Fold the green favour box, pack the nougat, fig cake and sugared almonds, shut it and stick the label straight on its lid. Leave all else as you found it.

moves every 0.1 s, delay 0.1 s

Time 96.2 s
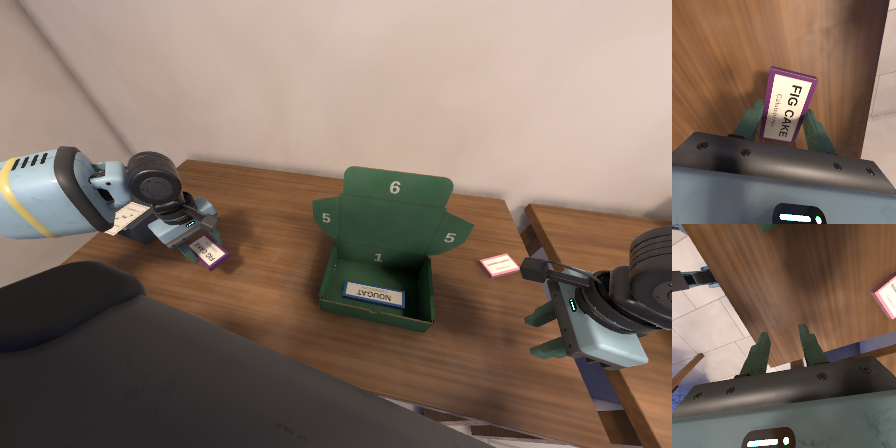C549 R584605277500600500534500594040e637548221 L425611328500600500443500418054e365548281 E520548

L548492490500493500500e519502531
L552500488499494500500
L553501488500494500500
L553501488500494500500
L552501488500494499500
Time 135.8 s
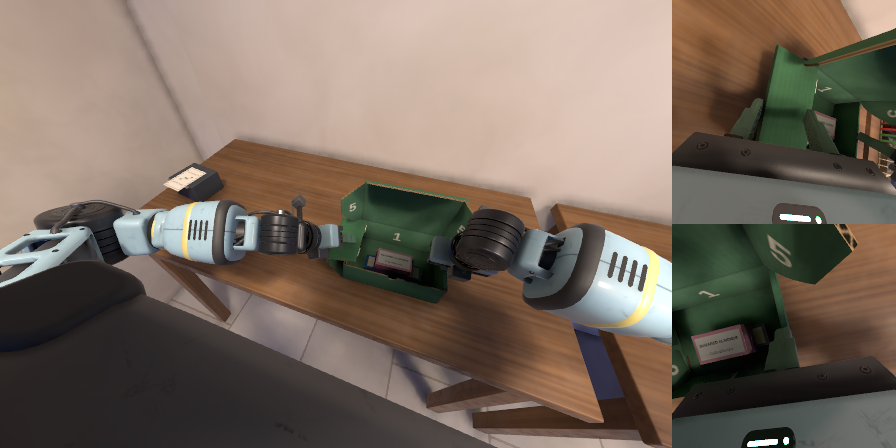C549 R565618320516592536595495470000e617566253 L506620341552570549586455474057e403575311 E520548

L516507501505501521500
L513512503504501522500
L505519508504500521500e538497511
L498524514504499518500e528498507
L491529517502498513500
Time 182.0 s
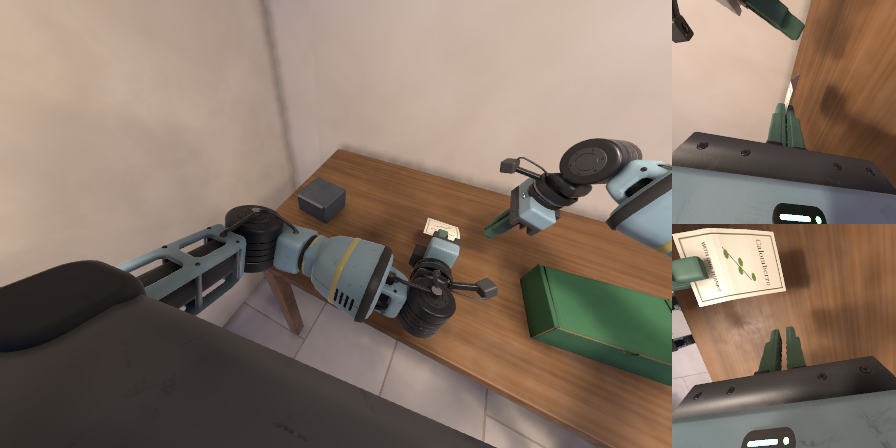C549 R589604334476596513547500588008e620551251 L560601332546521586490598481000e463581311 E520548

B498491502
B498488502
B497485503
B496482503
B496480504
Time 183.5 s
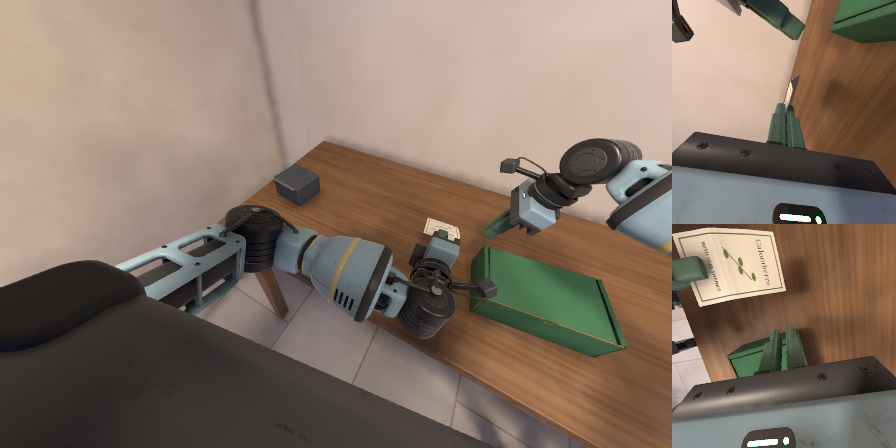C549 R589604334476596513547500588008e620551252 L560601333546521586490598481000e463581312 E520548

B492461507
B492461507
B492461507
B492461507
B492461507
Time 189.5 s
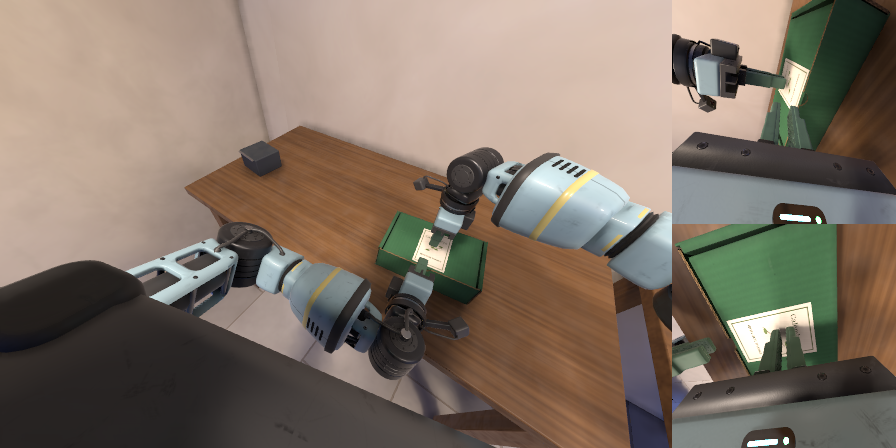C549 R563619337500600500547500588008e599554269 L549612320546524585488597478012e456589309 E520548

R500506500
R498502498
R496496493
R492493486e509493495
R489495479e512493493 Le501497501
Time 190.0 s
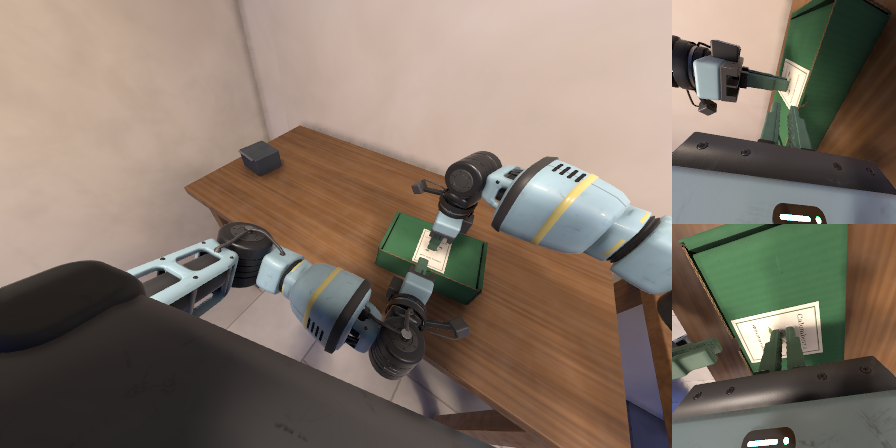C549 R561617333500600500548500588008e602553268 L549612320546525585488597478012e456589309 E520548

R489503480
R494510490
R498511497
hold
hold
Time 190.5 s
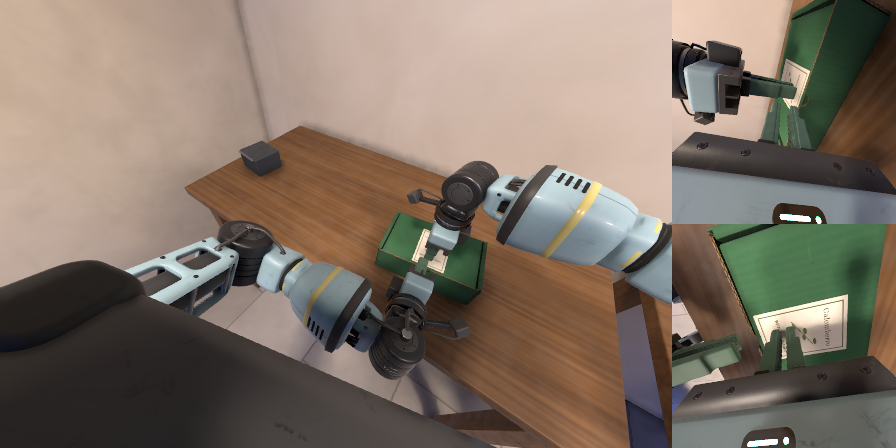C549 R558619328500600500548500588008e604554267 L549612320546524585488597478012e457589309 E520548

hold
hold
hold
L500500501
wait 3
R500494500500500501540 L491498504497500502540
R502483499500500501540 L481495507494500504540
R512473493502500503540 L474492511490500506540
R523472485503500506530 L471490513486500508500e471482514
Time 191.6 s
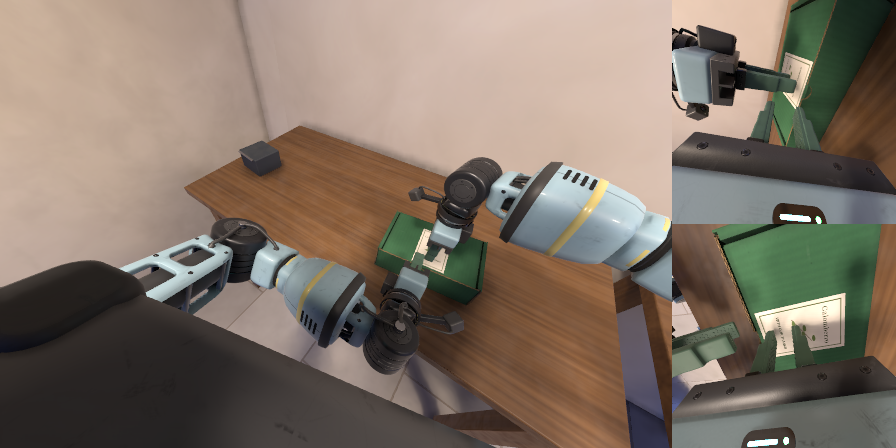C549 R559614327499600501548500588037e608551264 L543611322545532583485595472042e449586312 E520548

R531478478504500508500 L476490513483500510500e475478514
R536484474505500510500 L480489512481500511500e482478512
R538487472506500510500 L482489512479500512500
R538488473506500510500e535499448 L482488512479500512500
R536488474505500509500 L483487511479500512500
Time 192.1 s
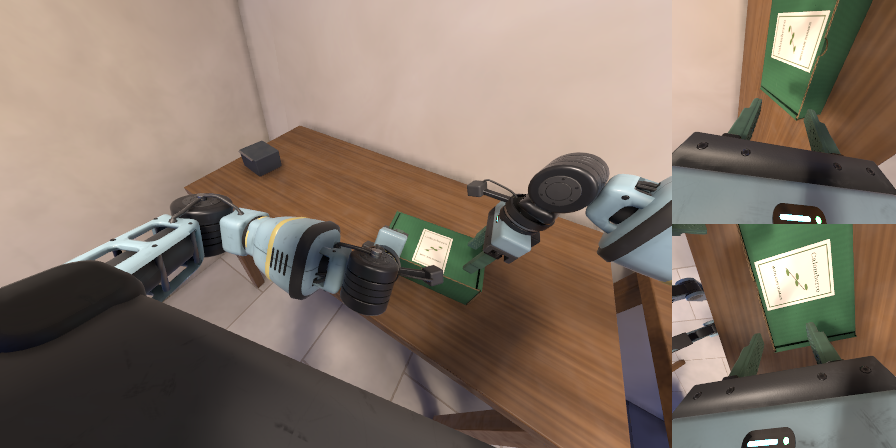C549 R577604314483598510548499588060e628549240 L531604329536566566468575442060e438574319 E520548

R534488475504500509500 L483487511480500512500
R526492481503499507500 L485489508483500510500
R517494488503500504500 L489492506487500508500
R507498495501500502500 L494496503493499504500
R502499498 L498499501
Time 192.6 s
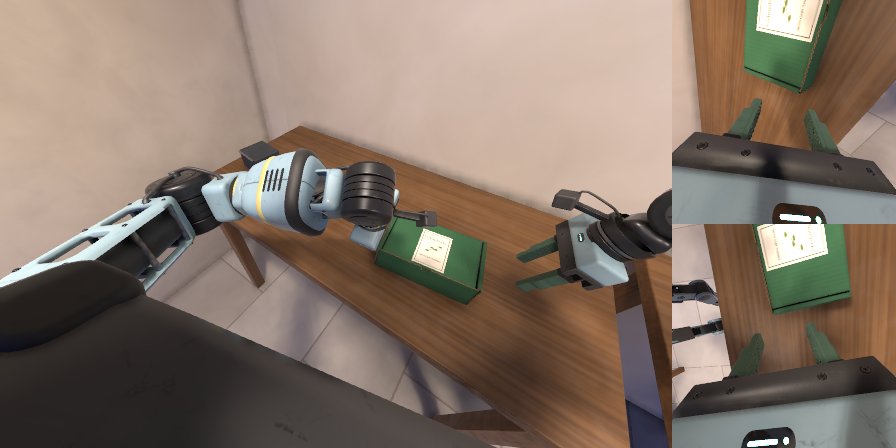C549 R591599305470594517548499588060e636550223 L524598333523588542458548423060e437567321 E520548

hold
R500500500 L500501500500500500500
hold
hold
hold
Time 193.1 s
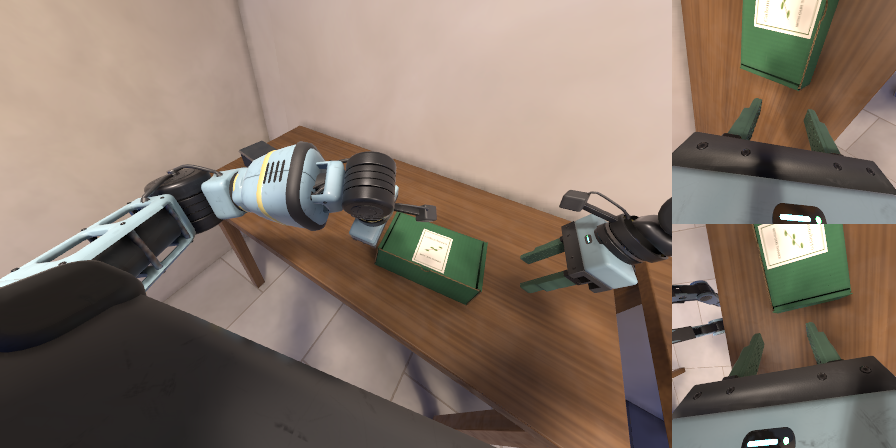C549 R591599304470594516547500588060e636550223 L523598333522588541458547422060e437567321 E520548

hold
hold
hold
hold
hold
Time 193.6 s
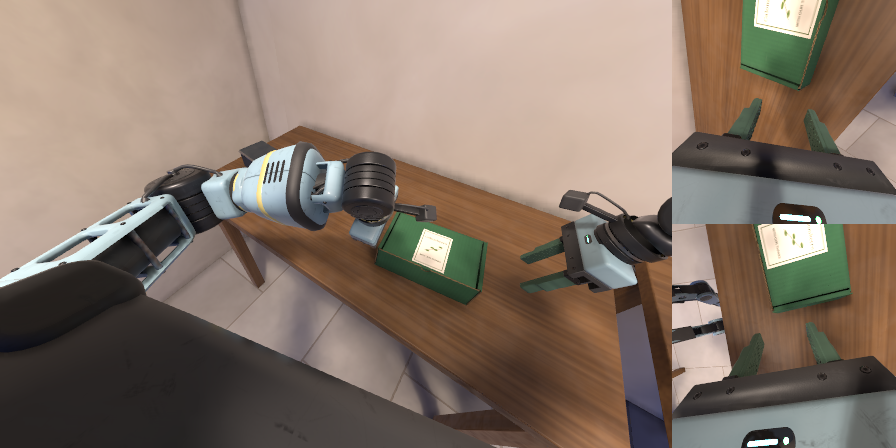C549 R591599304470594516547500588060e636550223 L523598333522588541458547422060e437567321 E520548

done
